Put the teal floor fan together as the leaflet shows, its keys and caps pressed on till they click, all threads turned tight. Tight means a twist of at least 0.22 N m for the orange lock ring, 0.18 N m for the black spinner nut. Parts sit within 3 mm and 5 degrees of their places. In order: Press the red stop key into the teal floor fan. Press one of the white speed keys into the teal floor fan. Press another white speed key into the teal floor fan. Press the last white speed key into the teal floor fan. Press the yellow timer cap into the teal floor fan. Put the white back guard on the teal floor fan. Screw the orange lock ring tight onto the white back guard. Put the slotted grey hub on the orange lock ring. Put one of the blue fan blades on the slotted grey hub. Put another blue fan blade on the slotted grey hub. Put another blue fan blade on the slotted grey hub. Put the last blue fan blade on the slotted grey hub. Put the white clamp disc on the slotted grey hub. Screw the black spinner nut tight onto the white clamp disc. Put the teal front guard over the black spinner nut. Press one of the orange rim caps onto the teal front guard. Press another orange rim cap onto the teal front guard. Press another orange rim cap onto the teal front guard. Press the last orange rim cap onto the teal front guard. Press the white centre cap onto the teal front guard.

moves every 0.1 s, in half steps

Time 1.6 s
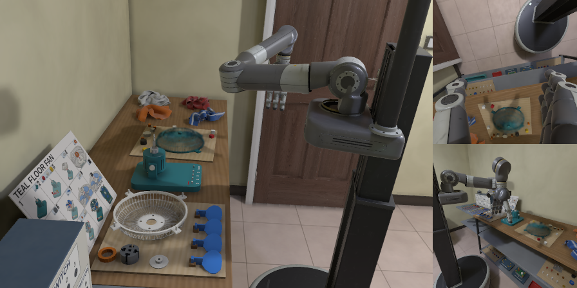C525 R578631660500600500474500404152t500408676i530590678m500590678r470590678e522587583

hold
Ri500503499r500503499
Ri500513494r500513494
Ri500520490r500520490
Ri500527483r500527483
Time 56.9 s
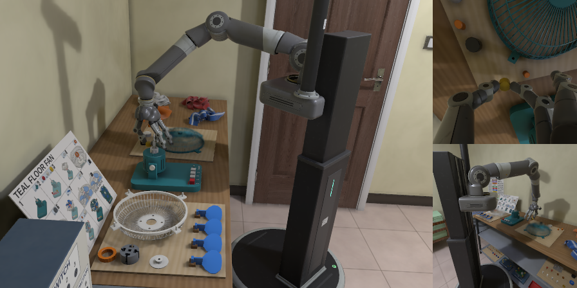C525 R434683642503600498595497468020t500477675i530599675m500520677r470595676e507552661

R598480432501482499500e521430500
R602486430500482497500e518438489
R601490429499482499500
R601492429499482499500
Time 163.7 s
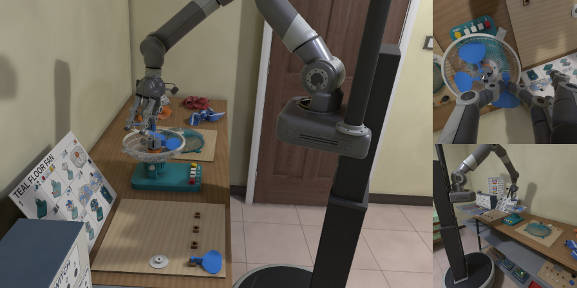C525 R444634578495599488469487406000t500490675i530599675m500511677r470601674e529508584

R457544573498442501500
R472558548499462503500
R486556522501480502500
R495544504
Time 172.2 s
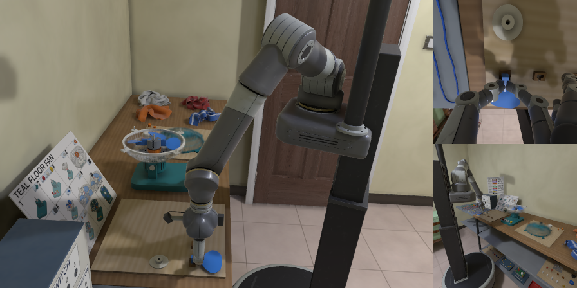C525 R499692464500600503501497600000t500488675i530614665m500510678r470614665e545536471

R500486500i500492505r500492505
R499472503i500492505r500492505
R495452513500504500500i500492505r500492505
R487438530500512500500i500492505r500492505
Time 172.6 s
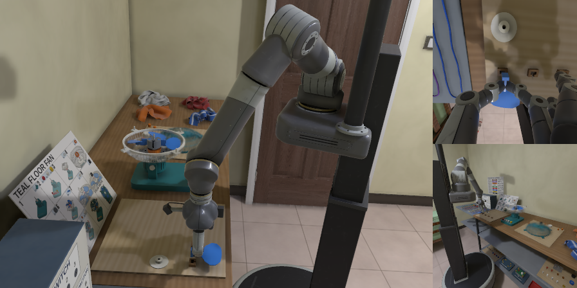C525 R498684466500600503503497600000t500488675i530605671m500510678r470605672e547531473

R474432558502524499500i500492505r500492505
R461432587502534499500
R454438601501538497500
R451444604501540497500
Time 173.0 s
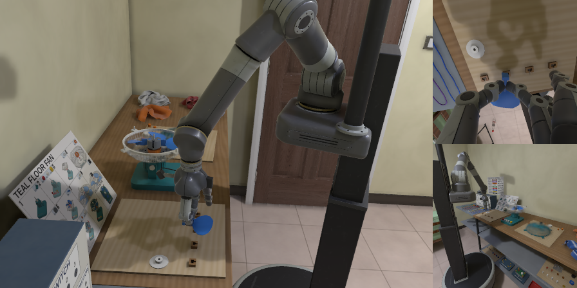C525 R490669485502600503529497596000t500488675i530598675m500510678r470598676e545520481

R451446604504542498500
R451446604504540498500
R452446606501540497500
R452448606501542497500
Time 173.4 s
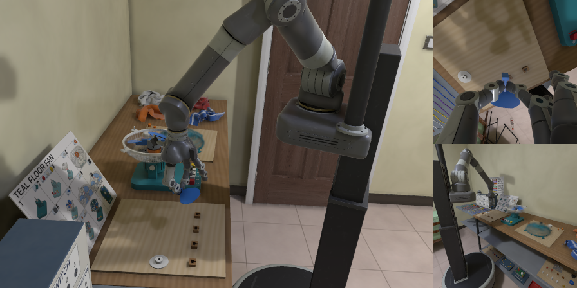C525 R479657509504600503558495581000t500488675i530598676m500510678r470598676e540514490

R452448606501540497500
R453446603501540497500
R451446604501540497500
R452448606502540499500
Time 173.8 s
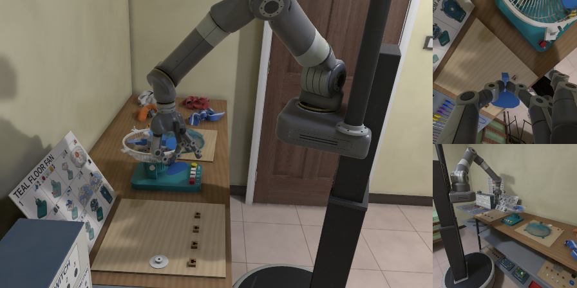C525 R468645532506600501580494559000t500488675i530598676m500510678r470598676e534512500

R450452607502542499500
R451458609501542497500
R448468612501540497500
R447478615499540498500
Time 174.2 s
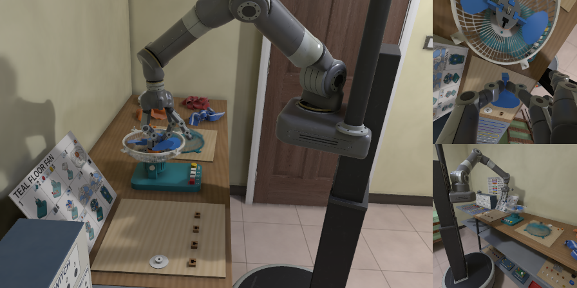C525 R457637557508600500595492530000t500488675i530598676m500510678r470598676e524515509

R450492616499540498500
R452510610500540500500
R462534584500530500500
R475552551501518502500
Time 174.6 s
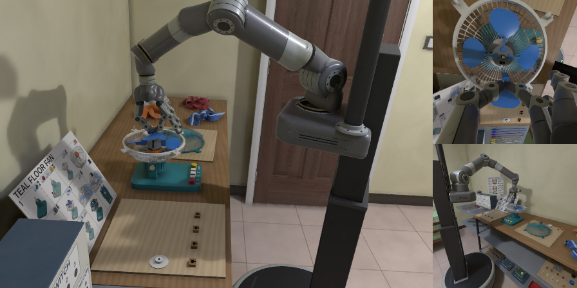C525 R448641578510599497599490505000t500488675i530598676m500510678r470598676e510526523

R489552523501508502500
R497540503
R502522499
hold
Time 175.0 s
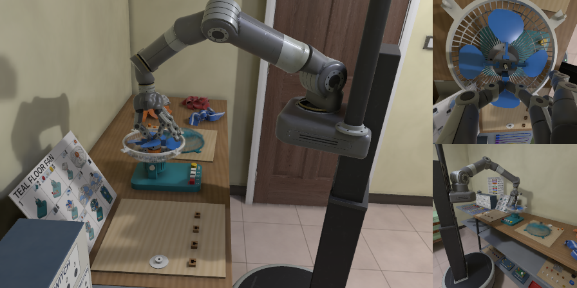C525 R447649580509600497600491502000t500488675i530598676m500510678r470598676e506532525

hold
hold
R500502500502502499500
R498504501
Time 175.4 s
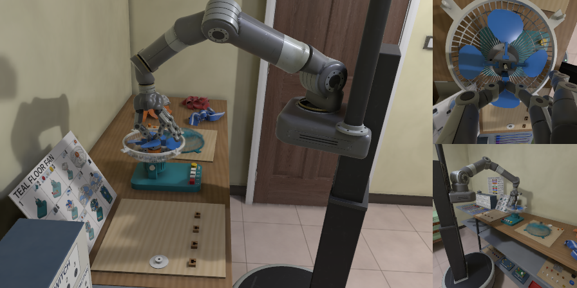C525 R447649580509600497600491502000t500488675i530598676m500510678r470598676e506533525

R498506501
R501506502
R503506501
R502506499
